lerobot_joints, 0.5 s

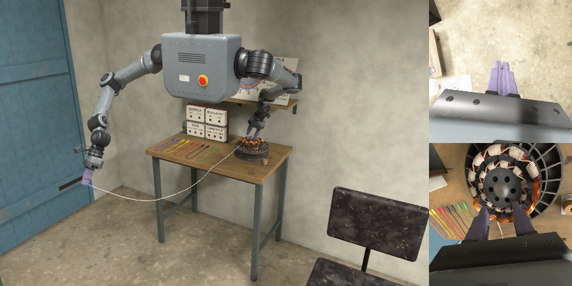R joints 69 13 -102 63 -49 0 -34, 542 -10 140, 5 33 -94, -13 -93 -34, 44. L joints -21 65 -123 102 23 -37 67, -401 384 146, -54 4 -84, 35 92 -18, 3. Torso joints 595. Base. Camera -1243 -782 869, 80 47 -37, 50 -86 0
{"right_j1.pos": 69.1, "right_j2.pos": 13.4, "right_j3.pos": -102.5, "right_j4.pos": 62.9, "right_j5.pos": -48.6, "right_j6.pos": 0.2, "right_j7.pos": -34.0, "right_grip.pos": 46, "left_j1.pos": -21.4, "left_j2.pos": 65.4, "left_j3.pos": -123.1, "left_j4.pos": 101.6, "left_j5.pos": 23.2, "left_j6.pos": -37.0, "left_j7.pos": 67.0, "left_grip.pos": 3, "t1.pos": 595.3, "forward.pos": 0.0, "left.pos": 0.0, "turn_left.pos": 0.0}

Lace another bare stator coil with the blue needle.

{"right_j1.pos": 69.2, "right_j2.pos": 13.4, "right_j3.pos": -102.5, "right_j4.pos": 62.9, "right_j5.pos": -48.6, "right_j6.pos": 0.2, "right_j7.pos": -34.0, "right_grip.pos": 46, "left_j1.pos": -11.5, "left_j2.pos": 73.4, "left_j3.pos": -116.3, "left_j4.pos": 116.8, "left_j5.pos": 8.1, "left_j6.pos": -37.9, "left_j7.pos": 67.1, "left_grip.pos": 0, "t1.pos": 595.2, "forward.pos": 0.0, "left.pos": 0.0, "turn_left.pos": 0.0}
